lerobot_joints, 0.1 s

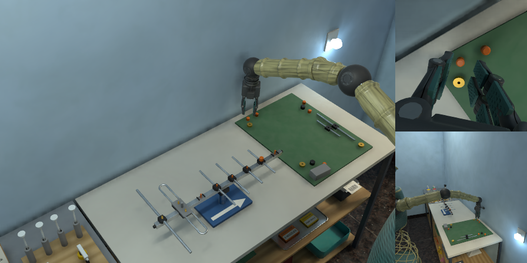R joints 108 23 24 46 -33 -67 55, 994 -437 875, 0 0 -100, -83 -56 0, 36. Torso joints 597. Base. Camera 51 966 2231, 50 -55 -67, -74 -67 0
{"j1.pos": 108.2, "j2.pos": 23.3, "j3.pos": 24.1, "j4.pos": 45.8, "j5.pos": -32.7, "j6.pos": -67.4, "j7.pos": 55.4, "grip.pos": 32, "t1.pos": 596.7, "forward.pos": 0.0, "left.pos": 0.0, "turn_left.pos": 0.0}

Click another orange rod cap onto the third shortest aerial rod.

{"j1.pos": 107.3, "j2.pos": 23.2, "j3.pos": 24.1, "j4.pos": 45.1, "j5.pos": -32.5, "j6.pos": -67.2, "j7.pos": 55.2, "grip.pos": 27, "t1.pos": 596.6, "forward.pos": 0.0, "left.pos": 0.0, "turn_left.pos": 0.0}
